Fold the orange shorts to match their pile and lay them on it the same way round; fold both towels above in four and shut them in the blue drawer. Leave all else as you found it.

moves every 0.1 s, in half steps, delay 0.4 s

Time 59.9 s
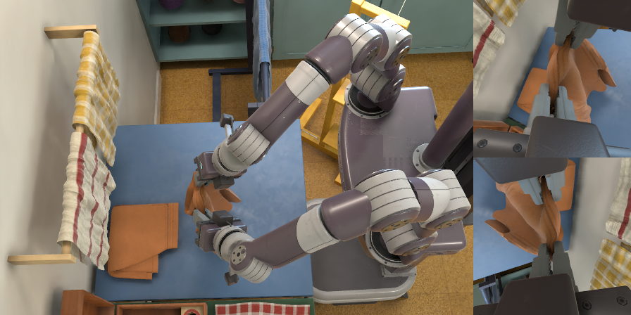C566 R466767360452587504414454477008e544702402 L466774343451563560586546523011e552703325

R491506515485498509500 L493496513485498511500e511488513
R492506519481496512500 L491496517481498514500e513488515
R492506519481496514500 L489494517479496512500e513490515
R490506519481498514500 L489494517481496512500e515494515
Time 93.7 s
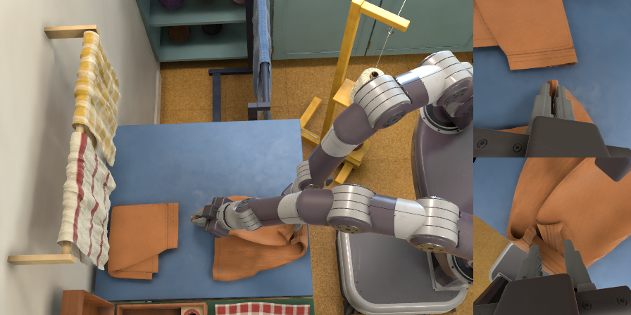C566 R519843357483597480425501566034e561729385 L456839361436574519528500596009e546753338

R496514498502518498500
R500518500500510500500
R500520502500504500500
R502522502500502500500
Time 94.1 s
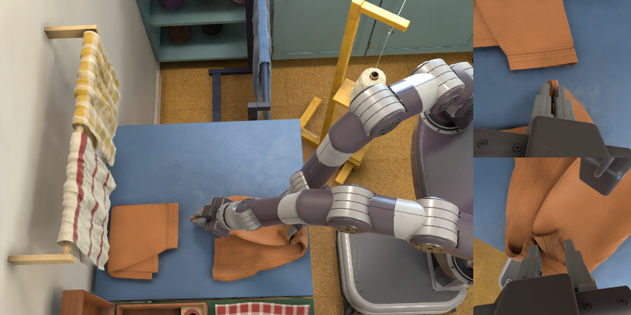C566 R515845355483598486436501577034e559731382 L456839361436574519528500596009e546753338

R502520500
R502516500
R502514502
R502512502
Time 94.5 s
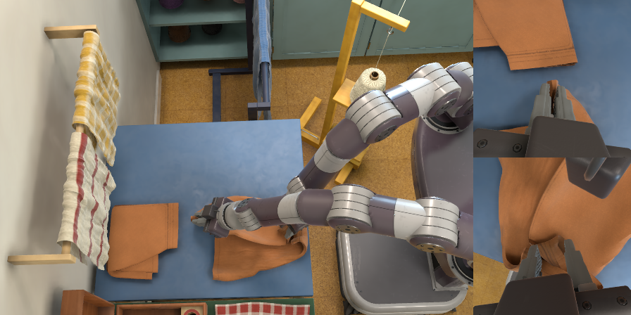C566 R515849355483598488444501583034e558735380 L456839361436574519528500596009e546753338

R502510500
R502510500
hold
R502504500
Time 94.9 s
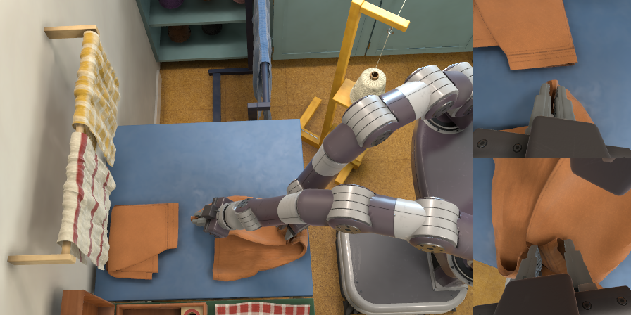C566 R515854355483598488444501583034e556738380 L456839361436574519528500596009e546753338

hold
hold
R502504500500500500496
hold
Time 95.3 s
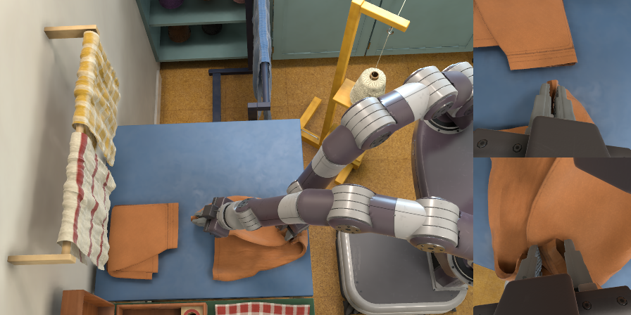C566 R515855355483598488444501583034e556740379 L456839361436574519528500596009e546753338

R502504500500500500496
hold
R502504502500500500496
hold
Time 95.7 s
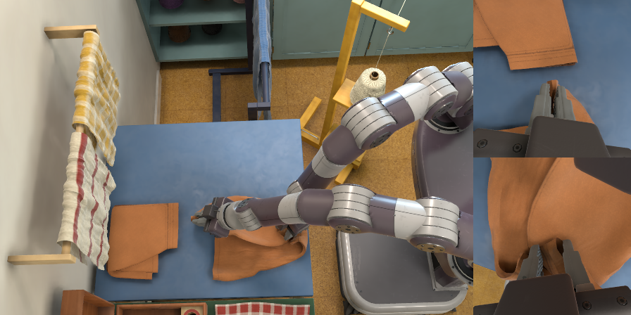C566 R515855355483598488444500583031e556740379 L456839361436574519528500596009e546753338

R502504500500500500496
hold
R502504500500500500496
hold
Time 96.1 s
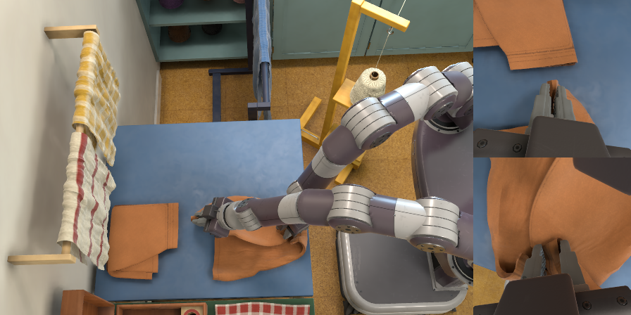C566 R514855355483598488444500583024e556740379 L456839361436574519528500596009e546753338

R502504502500500500496
hold
R502504502500500500496
hold
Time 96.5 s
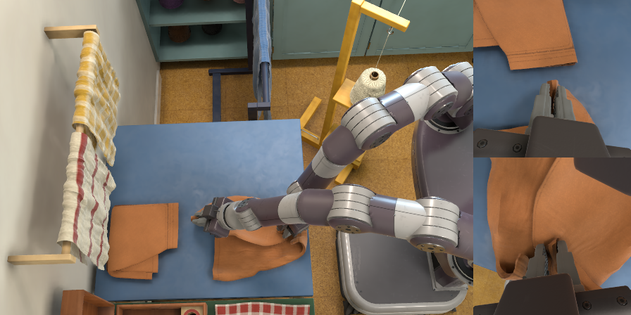C566 R514855355483598488444500583017e556740379 L456839361436574519528500596009e546753338

R502504500500500500497
hold
R502504502500500500497
hold
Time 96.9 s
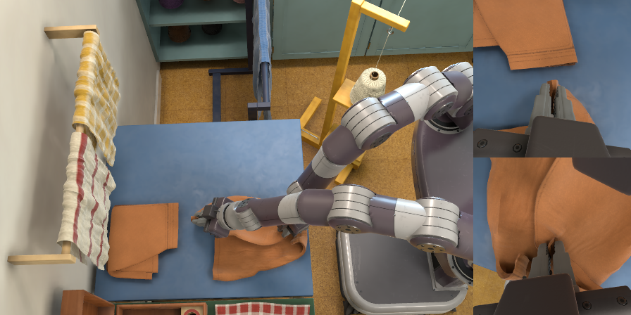C566 R514855355483598488444500583010e556740379 L456839361436574519528500596009e546753338

hold
hold
hold
R502506500500500500506
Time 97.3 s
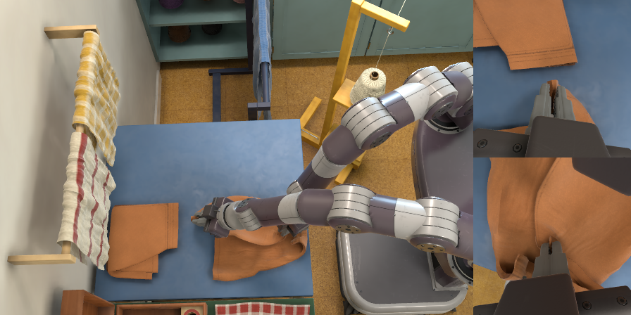C566 R514855355483598488444500583003e556740379 L456839361436574519528500596009e546753338

hold
hold
hold
hold
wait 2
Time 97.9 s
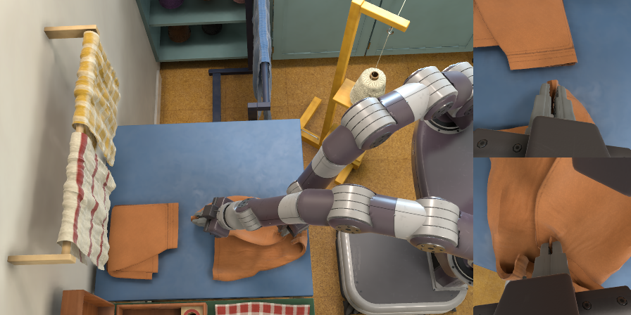C566 R514855355483598488444500583004e556740379 L456839361436574519528500596009e546753338

R504504502500500500492 L502498500500500502497
L502498500500500502497
hold
L502498500500500500497e502506502
Re500508502 L502498502e506512497
Re496506500 L502498502500500500497e508512497
Re494504499 L502496500e508510497
